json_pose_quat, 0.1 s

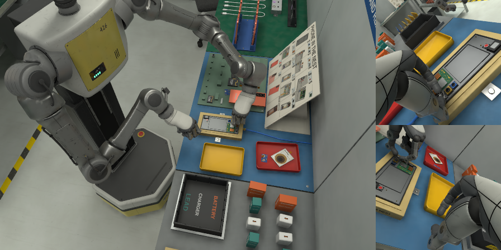R 441 42 875, 11 2 -99, 98 15 11, 9, tips 17 33 122, 18 69 123, 7 47 80, -11 43 71. L 571 228 832, 1 -5 -100, -12 99 -5, 1, tips 18 -38 122, 19 -63 124, 7 -47 73, -11 -44 64. Base. Camera 821 -462 1860, -34 45 -82, 84 53 -6
{"right": {"position": [0.441, 0.042, 0.875], "rotation": [0.035, 0.650, 0.758, 0.041], "gripper": 0.009, "thumb": [0.017, 0.033, 0.122], "index": [0.018, 0.069, 0.123], "middle": [0.007, 0.047, 0.080], "ring": [-0.011, 0.043, 0.071]}, "left": {"position": [0.571, 0.228, 0.832], "rotation": [0.004, -0.060, 0.998, -0.024], "gripper": 0.001, "thumb": [0.018, -0.038, 0.122], "index": [0.019, -0.063, 0.124], "middle": [0.007, -0.047, 0.073], "ring": [-0.011, -0.044, 0.064]}, "base": [0.000, 0.000, 0.000]}

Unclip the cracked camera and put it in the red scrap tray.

{"right": {"middle": [0.007, 0.048, 0.080]}, "left": {"position": [0.571, 0.228, 0.835], "gripper": 0.000, "thumb": [0.019, -0.050, 0.118], "index": [0.021, -0.053, 0.119], "middle": [0.007, -0.047, 0.070], "ring": [-0.011, -0.045, 0.062]}}
